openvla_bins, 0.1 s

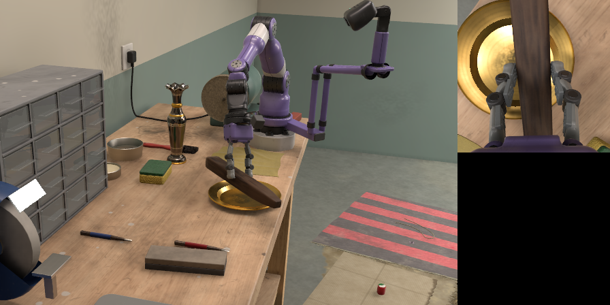R 27 49 1284, 3 100 -6, -85 0 -53, 38. Camera 555, 4 -94 -34

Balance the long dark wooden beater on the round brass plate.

131 132 132 129 129 127 88
